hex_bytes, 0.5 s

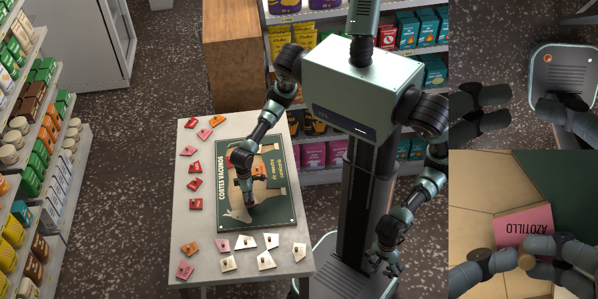R -86 1528 1228, 2 100 -6, 14 -7 -99, 3, tips 0 -11 129, 12 8 130, -12 9 131. L 360 1475 842, 0 100 0, -74 0 67, 18, tips 0 18 129, 12 -17 131, -12 -17 131. Base. Camera 2375, -9 70 71, 99 12 0

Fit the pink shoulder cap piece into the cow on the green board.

7FE80683F800800800F978007EC80780082C80680082E809800800800800800800DAF800800800800800800800800800800800800
